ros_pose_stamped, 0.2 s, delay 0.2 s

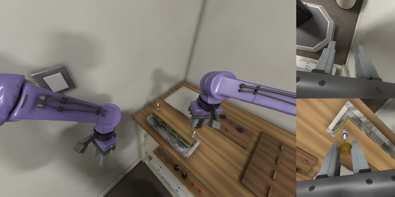R 394 -222 1040, 0 0 -100, 1 100 0, 25. L 315 179 962, -29 29 -91, 71 71 0, 39. Base. Head -3 43. Camera 133 -4 1446, 73 -4 -68, -5 -100 0
right_pose: {position: {x: 0.3942, y: -0.2215, z: 1.0404}, orientation: {x: 0.006, y: 1.000, z: 0.001, w: 0.001}}
right_gripper: {position: 0.0247}
left_pose: {position: {x: 0.3153, y: 0.1794, z: 0.9619}, orientation: {x: -0.374, y: -0.904, z: -0.079, w: 0.192}}
left_gripper: {position: 0.0391}
base: {forward: 0.0000, left: 0.0000, turn_left: 0.000}
head: {pan: -0.052, tilt: 0.749}

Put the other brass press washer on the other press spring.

right_pose: {position: {x: 0.3859, y: -0.2213, z: 1.0248}, orientation: {x: 0.004, y: 1.000, z: 0.001, w: -0.002}}
right_gripper: {position: 0.0199}
left_pose: {position: {x: 0.3153, y: 0.1792, z: 0.9619}, orientation: {x: -0.374, y: -0.904, z: -0.079, w: 0.192}}
base: {forward: 0.0001, left: 0.0000, turn_left: 0.000}
